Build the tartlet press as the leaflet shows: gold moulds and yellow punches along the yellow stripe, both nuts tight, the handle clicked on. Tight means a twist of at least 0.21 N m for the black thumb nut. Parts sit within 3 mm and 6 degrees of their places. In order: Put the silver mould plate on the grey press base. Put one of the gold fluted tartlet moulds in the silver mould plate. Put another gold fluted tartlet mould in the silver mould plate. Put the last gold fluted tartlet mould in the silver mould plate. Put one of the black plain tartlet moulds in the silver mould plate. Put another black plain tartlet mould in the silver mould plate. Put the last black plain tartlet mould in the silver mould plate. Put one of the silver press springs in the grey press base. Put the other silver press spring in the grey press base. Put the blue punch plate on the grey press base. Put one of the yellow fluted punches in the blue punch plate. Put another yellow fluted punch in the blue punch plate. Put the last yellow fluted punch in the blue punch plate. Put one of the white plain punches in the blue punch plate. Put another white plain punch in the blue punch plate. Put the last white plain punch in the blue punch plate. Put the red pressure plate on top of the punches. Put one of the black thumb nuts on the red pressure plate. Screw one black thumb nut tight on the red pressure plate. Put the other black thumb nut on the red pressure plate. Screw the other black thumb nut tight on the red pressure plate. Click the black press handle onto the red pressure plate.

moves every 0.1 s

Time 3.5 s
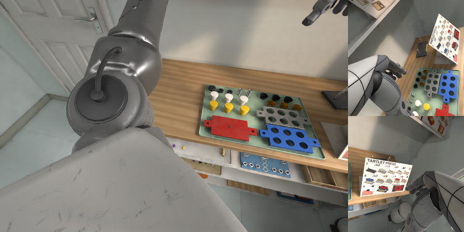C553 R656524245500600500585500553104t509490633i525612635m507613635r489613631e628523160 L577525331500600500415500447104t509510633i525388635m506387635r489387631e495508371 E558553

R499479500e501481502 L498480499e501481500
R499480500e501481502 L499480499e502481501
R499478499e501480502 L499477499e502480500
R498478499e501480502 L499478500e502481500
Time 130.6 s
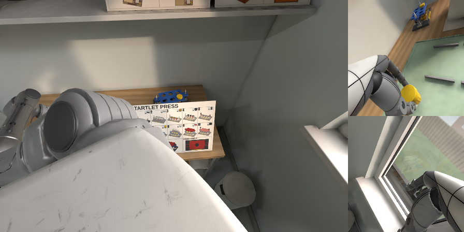C553 R637527245500600500585500553104t509490633i525612635m507613635r489613631e626517155 L362665366498600499437499423021t514477634i516426635m507453571r489456563e385595276 E558553

L552495522500516499500t501485497m500500497r500499498
L553495521501516499500t501485497m500499498
L553494520501516499500t501485497m500499498r500498499
L552495520500516499500t501485497
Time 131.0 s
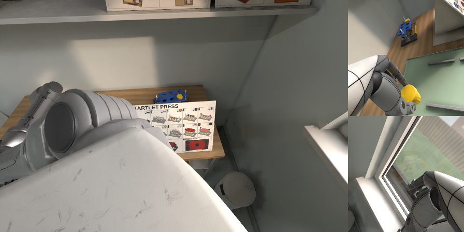C553 R637527245500600500585500553104t509490633i525612635m507613635r489613631e626517155 L384663375498600500420499439022t514477634i516426635m507452568r489454561e387597280 E558553

L552495521500516499500t501485497
L552495521500516499500t501485497
L552495520500515499500t501485497
L552494520500515499500t501485497
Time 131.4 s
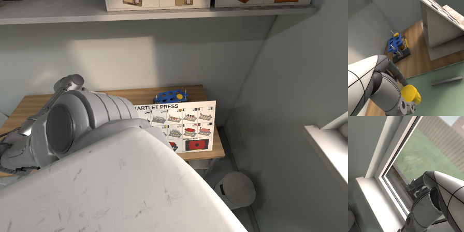C553 R637527245500600500585500553104t509490633i525612635m507613635r489613631e626517155 L403662383499600500410499457022t514477634i516426635m507452567r489453560e388599290 E558553

L552494520500516499500t501485497
L551494520500516499500t501485497
L551494520500516499500t501485497
L552494520500515499500t501485497
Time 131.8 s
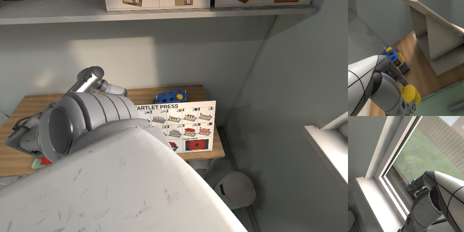C553 R637527245500600500585500553104t509490633i525612635m507613635r489613631e626517155 L428660393499600500402499482022t514477634i516426635m507452567r489453560e391600304 E558553

L552494519500515500500t501485497
L552494519500516500500t501485497
L552494519500516499500t501485497
L552494520500515499500t501485497
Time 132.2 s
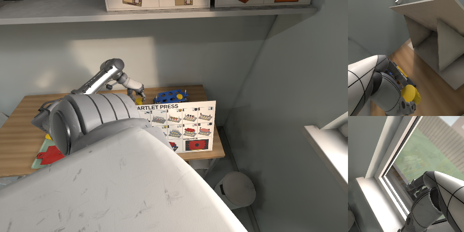C553 R636527245500600500585500553104t509490633i525612635m507613635r489613631e626517155 L450658401500600500400500504022t514477634i516426635m507452567r489453560e399601321 E558553

L551494520501515500500t501485497
L551494520501515500500t501485497
L551494519500516500500t501485497
L552494519500516499500t501485497
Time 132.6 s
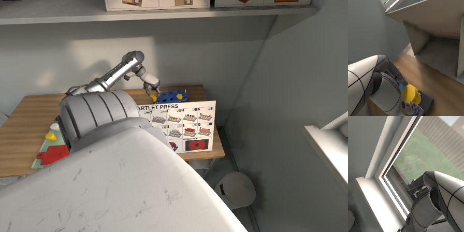C553 R636527245500600500585500553104t509490633i525612635m507613635r489613631e626517155 L472656410499600500404499527022t514477634i516426635m507452567r489453560e412601339 E558553

L552494520501515499500t501485497
L551497519501515500500t501485497
L548506518501514500500t501485497
L542517515500512500500t500485497
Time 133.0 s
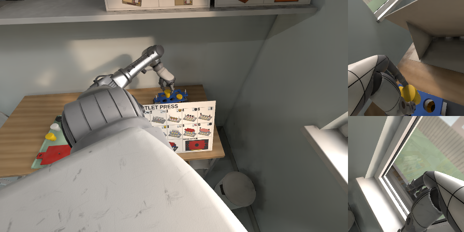C553 R636527245500600500585500553104t509490633i525612635m507613635r489613631e626517154 L493658418500600500412500547022t514477634i516426635m507452567r489453560e432600355 E558553

L526525508500508500500t500485497
L510528502t500489498i501511498
L500527499t500496499i500504499
L498523498t500501500i500499500
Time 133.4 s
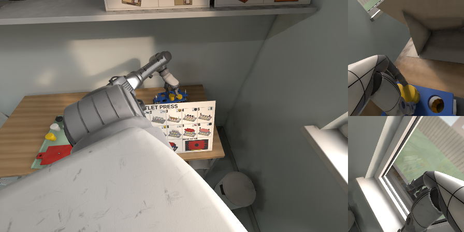C553 R636527245500600500585500553104t509490633i525612635m507613635r489613631e625517154 L497670420500600499414500551023t514477634i516425636m507452567r489453560e444603358 E558553

L498514498
L500505499t500501500
L500501499t500501500i501500500
Lt499503500i500498500
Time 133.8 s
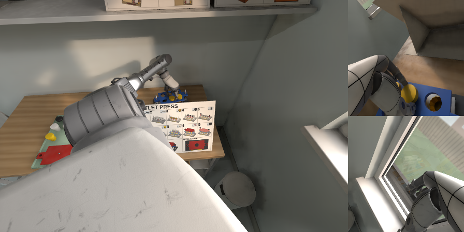C553 R636527245500600500585500553104t509490633i525612635m507613635r489613631e625517154 L497673420499600500414500551025t514479634i516423636m507452567r489453560e445604358 E558553

Lt499506500i500491500m500501504r500501503
Lt499507500i500489499m500501506r500501506
L500498499t499504500i500494499m500500506r500501506
Lt500501500i500499500m500500507r500501506
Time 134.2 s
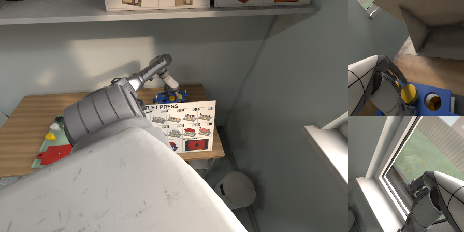C553 R636527245500600500585500553104t509490633i525612635m507613635r489613631e626517154 L497673420500600500414500551036t513485634i516413635m507453573r489455566e445604358 E558553

Lt500499500m500500506r500502505
L499493498m500500505
L499482498
L491473495501496500500
